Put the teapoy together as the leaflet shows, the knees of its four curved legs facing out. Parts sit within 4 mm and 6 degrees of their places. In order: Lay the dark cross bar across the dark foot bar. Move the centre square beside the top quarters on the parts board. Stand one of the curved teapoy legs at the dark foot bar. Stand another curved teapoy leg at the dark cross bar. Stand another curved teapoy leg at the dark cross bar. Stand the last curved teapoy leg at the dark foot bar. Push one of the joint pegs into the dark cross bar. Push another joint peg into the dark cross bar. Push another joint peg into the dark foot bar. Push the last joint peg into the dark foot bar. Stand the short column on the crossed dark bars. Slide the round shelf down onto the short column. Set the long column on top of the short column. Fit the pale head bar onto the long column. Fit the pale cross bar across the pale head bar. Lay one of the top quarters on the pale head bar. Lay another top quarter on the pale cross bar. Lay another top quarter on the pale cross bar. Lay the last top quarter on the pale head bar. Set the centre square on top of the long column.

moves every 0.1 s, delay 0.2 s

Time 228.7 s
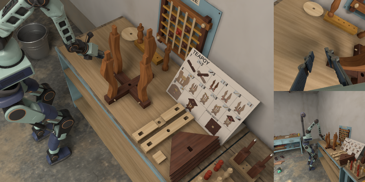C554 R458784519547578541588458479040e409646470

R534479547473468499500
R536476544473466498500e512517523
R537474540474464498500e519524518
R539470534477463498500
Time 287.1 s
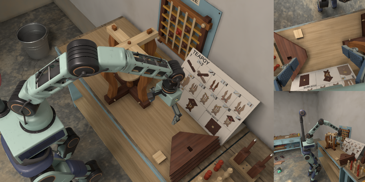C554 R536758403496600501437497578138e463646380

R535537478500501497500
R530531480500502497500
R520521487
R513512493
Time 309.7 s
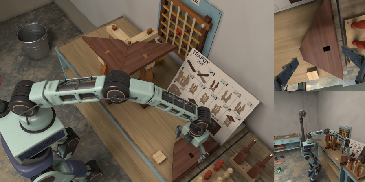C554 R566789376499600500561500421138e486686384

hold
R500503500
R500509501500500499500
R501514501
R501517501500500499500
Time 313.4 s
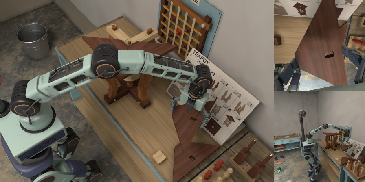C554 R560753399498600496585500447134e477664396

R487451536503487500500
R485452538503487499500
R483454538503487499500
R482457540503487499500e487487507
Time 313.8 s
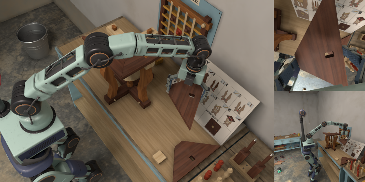C554 R555731415498600499594502466134e471656400

R479460541502487499500
R476463544502486499500
R474467545501485499500
R472474547500484500500
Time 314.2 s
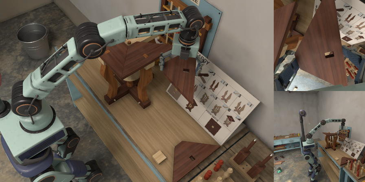C554 R547712432499600503599501485134e464649405

R470480548499483500500
R468487551499481500500
R467494551499480499500
R467503550499478499500
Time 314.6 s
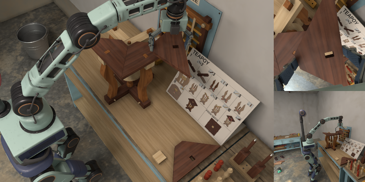C554 R535701453499600502600500510134e459646413

R468510548500478500500
R471515546500478500500
R475516540500480500500
R481513529501486500500
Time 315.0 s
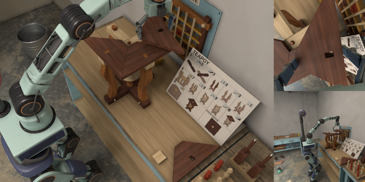C554 R523701473500600500593500538134e453646422

R488508516501492500500
R495502506501496500500
R499499502
hold
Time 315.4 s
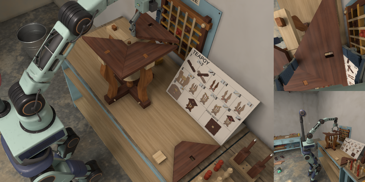C554 R513708489500600500579500561134e451647428

hold
R500501500
R500503500500500499500
R500506500
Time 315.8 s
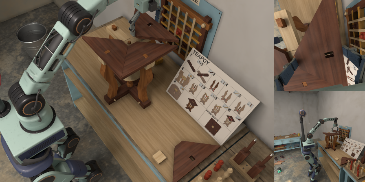C554 R512708489500600500579500562134e451647428

R500507501e503500498
R501507501
R500508500
R499509500
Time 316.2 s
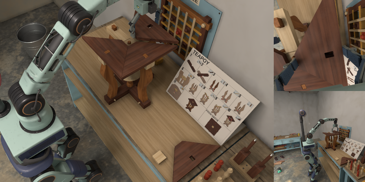C554 R512711490501600500579499562134e451647427

R500511500
R500509500
R500506500
hold
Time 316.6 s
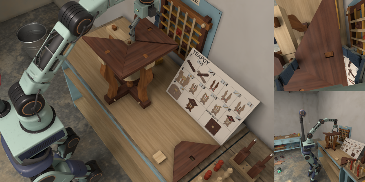C554 R512716490501600500579500562134e451647427

hold
hold
R500502500499501500510
R500500500
hold
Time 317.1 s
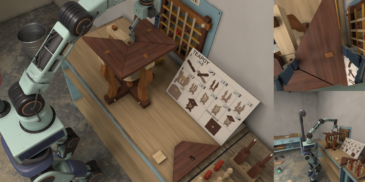C554 R512716489501600500579499562134e451647426

hold
R500500500
hold
hold
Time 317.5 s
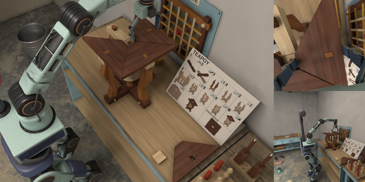C554 R513716490501600500579499561138e451647427

hold
R500495500
R500490500
R501481498
R503475494500501500500
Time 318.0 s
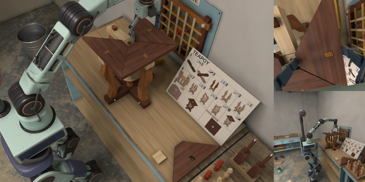C554 R513716489501600499579499561138e451647427

R510476482500503501500
R518482469499506502500
R525490455498508502500
R528497447498510502500
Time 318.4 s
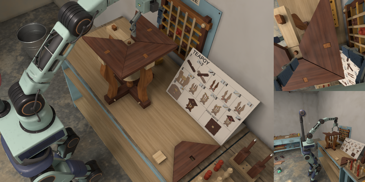C554 R515705484500600499581500559138e451647426

R529503444497511502500
R529508444497511502500
R528515446497510501500
R526522447496511501500
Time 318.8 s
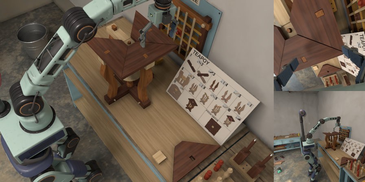C554 R527705461497600496589505546138e456646418

R523530450496511501500
R522537454497512500500e513506482
R520540456498514500500
R519543458498515500500
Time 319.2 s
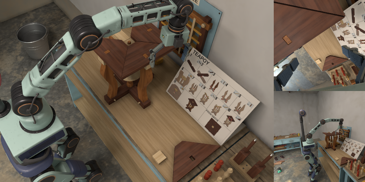C554 R537714441494600493594508532138e461648410

R519547462499516500500
R518549462500518500500
R518548463500520500500
R518548463500522500500
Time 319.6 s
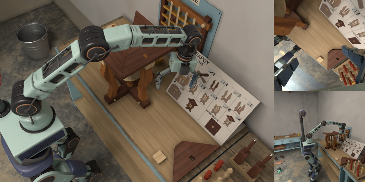C554 R546736420491599493599509506138e468653404

R519549464501523499500
R519549462501524498500
R519549462500525498500
R518548463500524497500
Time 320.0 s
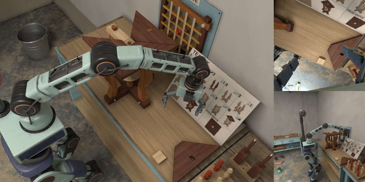C554 R554757404489599497596510473138e477664397

R518548463500523496500
R517546462499523495500
R516545463498522494500
R514539468498519494500
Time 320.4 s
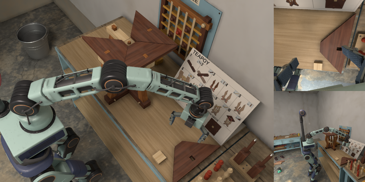C554 R562778387492600501580507440138e484678390

R510528477499513495500
R507516486499508497500
R503507494499504498500
hold
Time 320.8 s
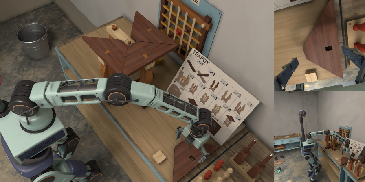C554 R567793375499600500563501422138e487689384

hold
hold
R500506500
R501512500
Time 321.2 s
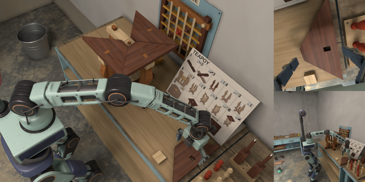C554 R567794374500600500561500421138e487690384

R501516500501499499500
R500517501
R500515501
R500514500e501509496
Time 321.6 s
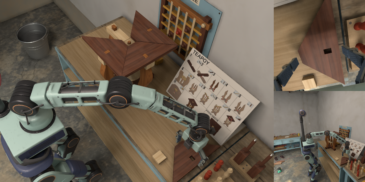C554 R568799374501600500562500421138e488693384

R500511500
R500507499
R500504500
hold
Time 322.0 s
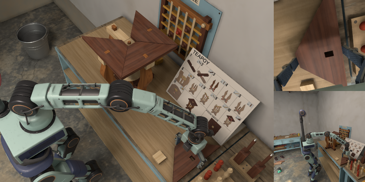C554 R568804374501600500562500421138e488697382

hold
R500500500500500500460
R500500500500500500460
R500500500500500500460
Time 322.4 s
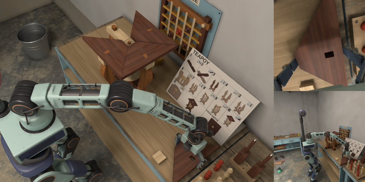C554 R568805374501600500562500421138e489698382

R500500500500500500490
R500500500500500500490
R500500500500500500490
hold
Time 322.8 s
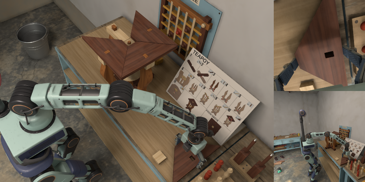C554 R568805374501600500562500421134e489698382

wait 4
R500496500
R500490500
R501479500
R500470501
R497462505500499500500
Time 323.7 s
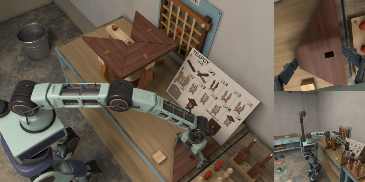C554 R567803374501600501562500421134e488696382

R493456511501497501500
R488449519503494502500
R485445526504491503500
R483443528504490503500
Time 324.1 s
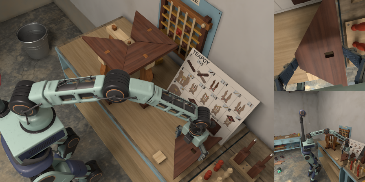C554 R565786378500600502564501423134e486684384

R482442529505489503500
R481443530506488502500
R482443531506487501500e482468500
R481444532506484501500
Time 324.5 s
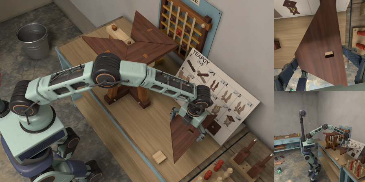C554 R558762390496600509575508435134e479667387

R481444532507481500500
R480447534507478498500
R479447536507476496500
R477450538507472495500
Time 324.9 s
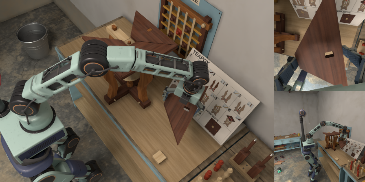C554 R550738404493598516589513457134e470654388

R477453539506469494500
R474457541505467494500
R471460544505464493500
R468465546504463491500
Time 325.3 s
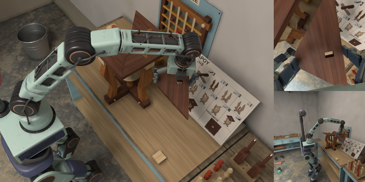C554 R540717421493597522600507501134e460643390

R467470546502463491500
R464473547501462492500e481488509
R462477548500462492500e483491509
R461482548499462492500e484492512
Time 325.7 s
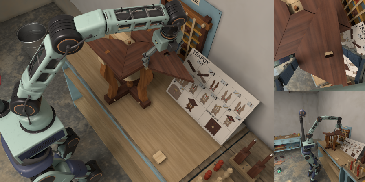C554 R526703441493597521583494555134e450635394

R459486548498462493500
R458493547498462493500
R457499547498460494500
R457506546497459494500
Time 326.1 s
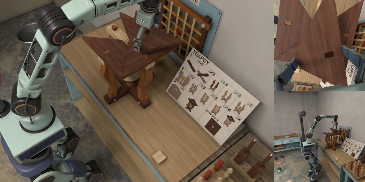C554 R508696463494599514537489592134e443632400

R458513544497458495500
R459519541497458495500
R463521536497461496500
R472518526497471498500
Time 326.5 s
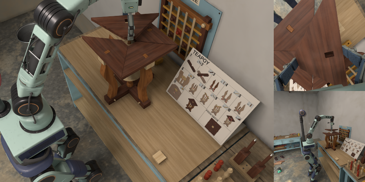C554 R490700483497600505474494596134e440632408

R483512516498481499500e504505509
R493505506500492500500e504503502
R498500501501498500500
hold
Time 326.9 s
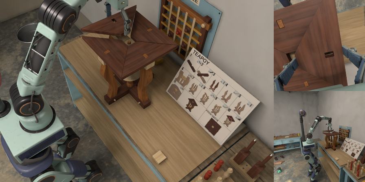C554 R480707493500600500440500580134e441634415

hold
R500502500
R500506501
R500508501500500499500
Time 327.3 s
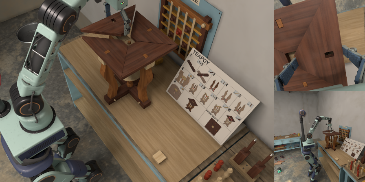C554 R479708493500600500438500579134e441634414

R500508501
R499509500
R499512500
R500511500
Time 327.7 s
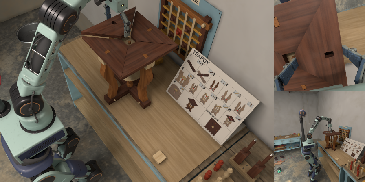C554 R479712493501600500438501579134e441634415

R500509500
R499504500
hold
hold
